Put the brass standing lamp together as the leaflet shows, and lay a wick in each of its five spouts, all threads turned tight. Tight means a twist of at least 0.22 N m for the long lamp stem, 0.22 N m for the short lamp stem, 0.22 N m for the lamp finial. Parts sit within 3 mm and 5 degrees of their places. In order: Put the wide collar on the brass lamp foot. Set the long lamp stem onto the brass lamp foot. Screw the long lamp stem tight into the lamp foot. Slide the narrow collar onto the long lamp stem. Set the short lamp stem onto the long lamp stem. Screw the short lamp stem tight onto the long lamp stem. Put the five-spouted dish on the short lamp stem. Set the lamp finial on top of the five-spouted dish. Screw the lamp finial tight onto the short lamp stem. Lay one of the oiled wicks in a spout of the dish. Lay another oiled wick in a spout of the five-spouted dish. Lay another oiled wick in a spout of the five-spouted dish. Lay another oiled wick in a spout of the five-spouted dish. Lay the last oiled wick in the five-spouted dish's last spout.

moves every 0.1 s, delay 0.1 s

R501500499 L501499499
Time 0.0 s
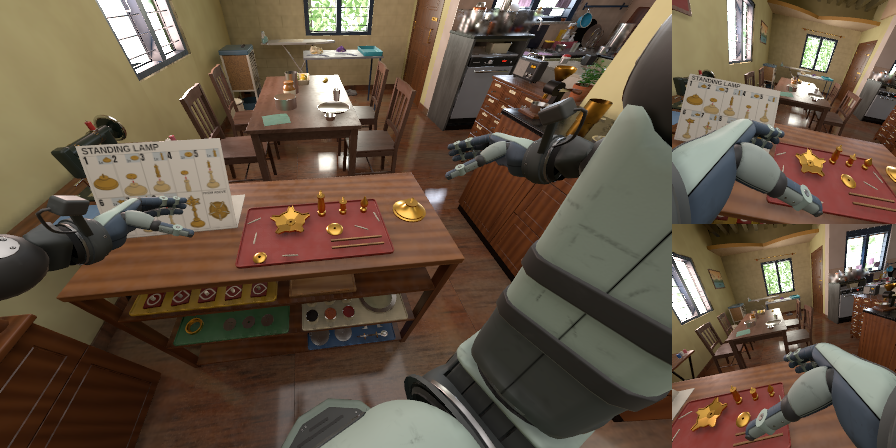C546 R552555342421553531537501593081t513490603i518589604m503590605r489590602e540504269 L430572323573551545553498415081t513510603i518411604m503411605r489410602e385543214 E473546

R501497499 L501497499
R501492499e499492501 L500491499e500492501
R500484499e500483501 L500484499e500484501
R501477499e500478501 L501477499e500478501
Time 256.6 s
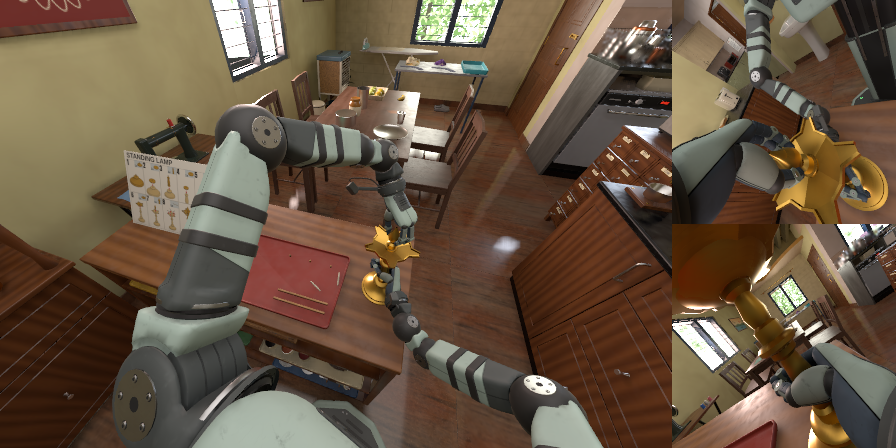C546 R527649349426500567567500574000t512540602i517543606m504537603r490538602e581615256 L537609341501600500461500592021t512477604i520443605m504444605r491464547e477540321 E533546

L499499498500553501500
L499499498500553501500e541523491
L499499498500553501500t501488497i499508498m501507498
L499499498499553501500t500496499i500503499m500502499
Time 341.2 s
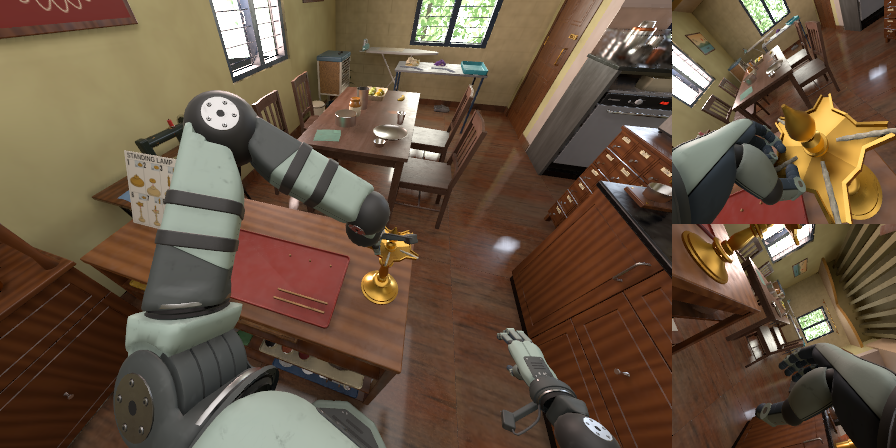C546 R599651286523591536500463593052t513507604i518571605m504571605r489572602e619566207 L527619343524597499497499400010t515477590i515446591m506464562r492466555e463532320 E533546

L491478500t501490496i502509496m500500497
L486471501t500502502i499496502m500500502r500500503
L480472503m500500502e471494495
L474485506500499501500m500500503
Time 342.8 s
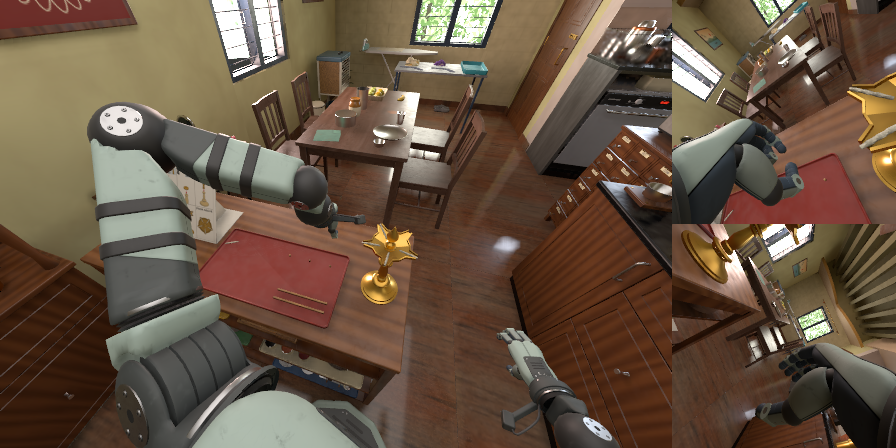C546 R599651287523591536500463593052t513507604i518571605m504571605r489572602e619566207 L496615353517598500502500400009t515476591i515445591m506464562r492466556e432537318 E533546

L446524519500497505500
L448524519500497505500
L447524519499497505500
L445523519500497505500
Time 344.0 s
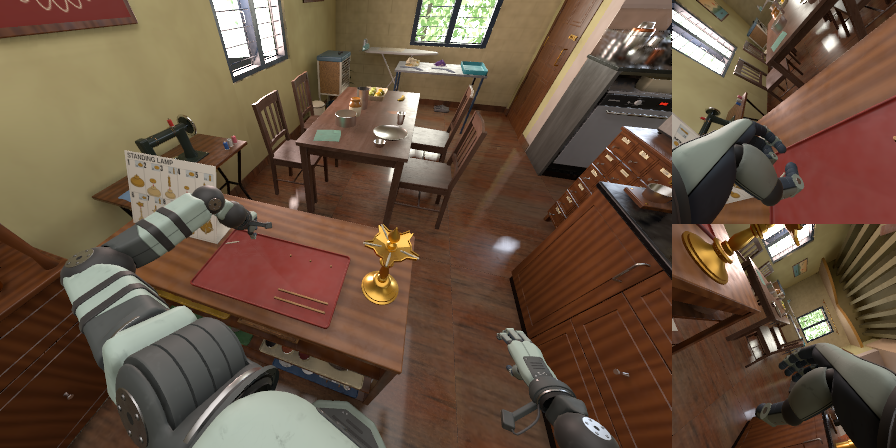C546 R600651287523591536500463593052t513507604i518571605m504571605r489572602e620566207 L427647380496600498516499401009t515476591i515445591m506464562r492466556e396588301 E533546

L454519516500498505500
L462515513
L469511510501499502500
L475508507
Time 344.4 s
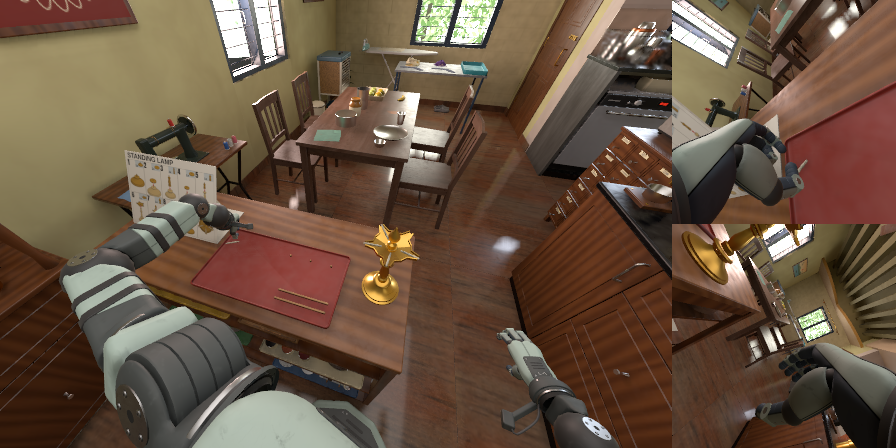C546 R600651287523591536500463593052t513507604i518571605m504571605r489572602e620566207 L407656387490600497519499402009t515476591i515445591m506464562r492466556e396587301 E533546

L480507505
L488504502
L496500500
hold
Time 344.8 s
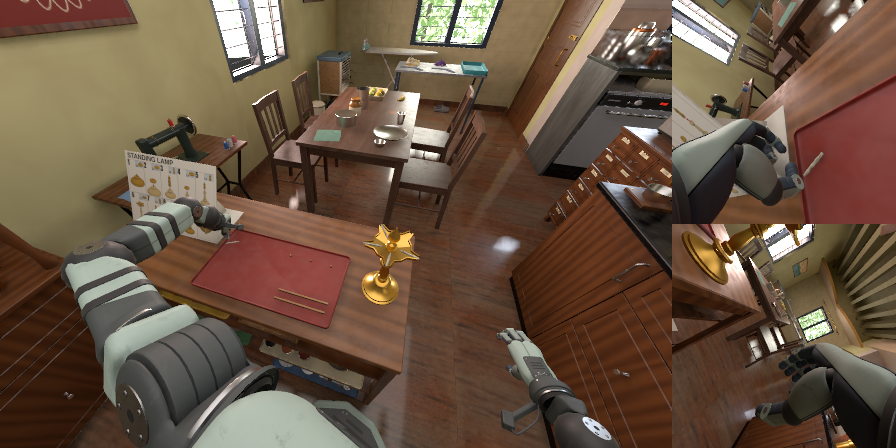C546 R600651287523591536500463593052t513507604i518571605m504571605r489572602e620566207 L398659390490599498520500402009t515476591i515445591m506464562r492466556e397585303 E533546

hold
hold
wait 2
L500498497
hold
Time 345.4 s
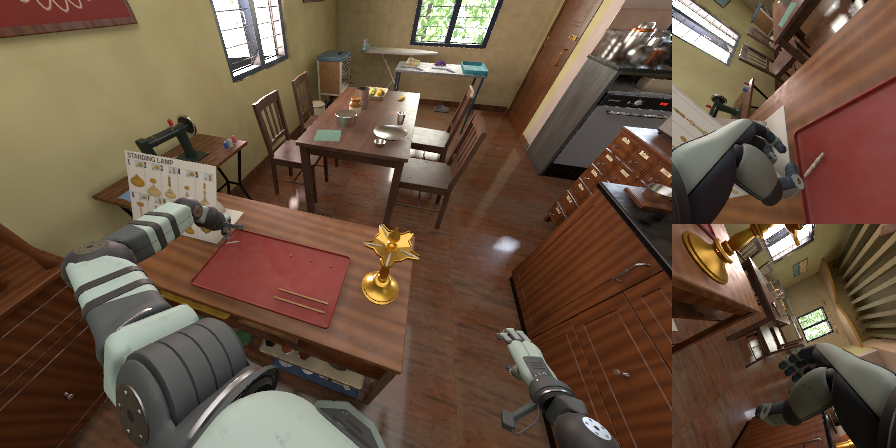C546 R600651287523591536500463593052t513507604i518571605m504571605r489572602e620566207 L398659390490599498520500402009t515476591i515445591m506464562r492466556e397585303 E533546

hold
hold
L500506499
L500514500500499500500e511477518
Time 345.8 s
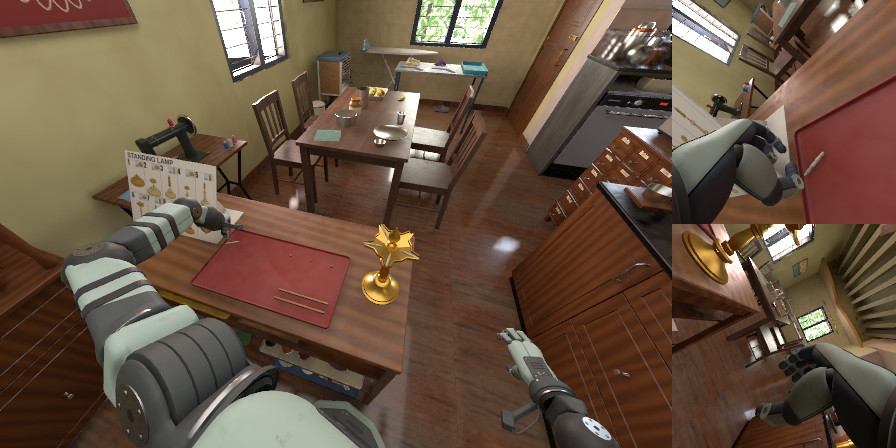C546 R600651287523591536500463593052t513507604i518571605m504571605r489572602e620566207 L398659390490599498520500402009t515476591i515445591m506464562r492466556e396585303 E533546

L499517501e517469525
L500518501500499500500
L501518501
L502518501501499500500
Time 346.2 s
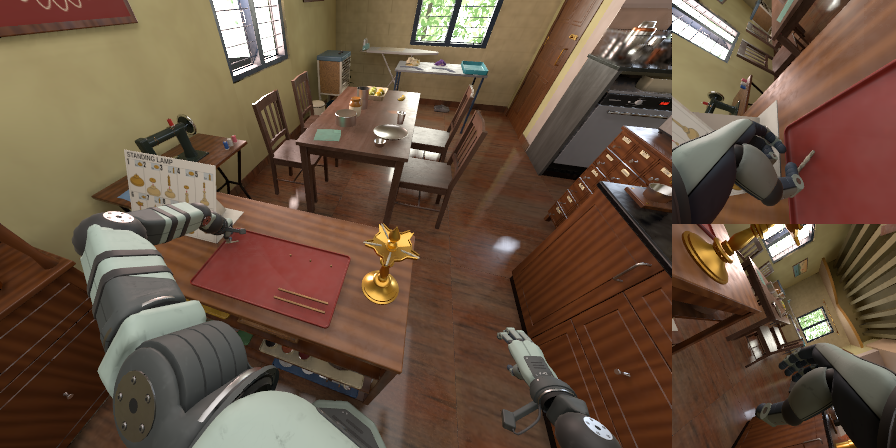C546 R600651287523591535500464593052t513507604i518571605m504571605r489572602e620566207 L398667391490599497521499402009t515476591i515445591m506464562r492466556e402575311 E533546

L501514500
L500511500
L500508500
L500508498500500500500
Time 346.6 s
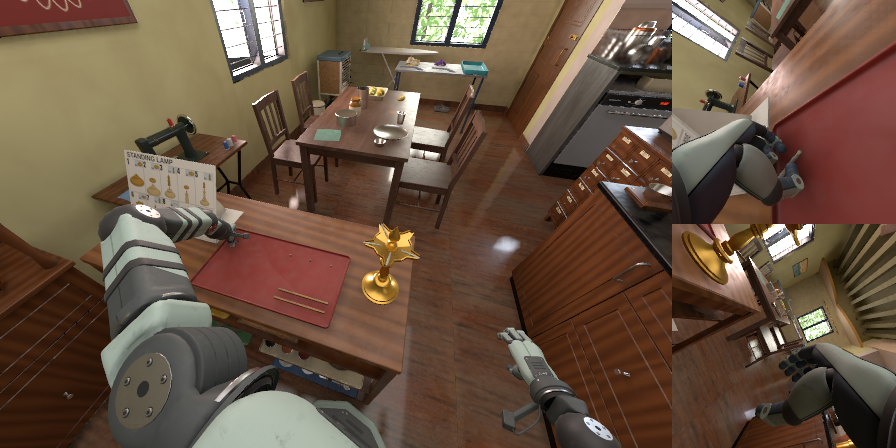C546 R600651286523591536500463593052t513507604i518571605m504571605r489572602e620566207 L399673392490599498522500402009t515476591i515445591m506464562r492466556e408576317 E533546

L500504498
hold
L500502498t500497500i500503501
Lt500495500i500504501
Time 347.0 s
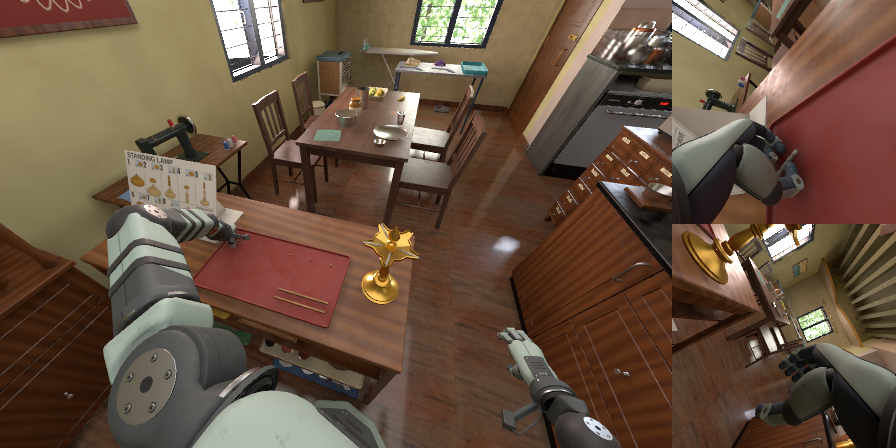C546 R600651287523591536500463593052t513507604i518571605m504571605r489572602e620566207 L399674392490599498522501402008t514475590i515446591m506464562r492466556e410577318 E533546

hold
Li500504501
Li500504501
hold
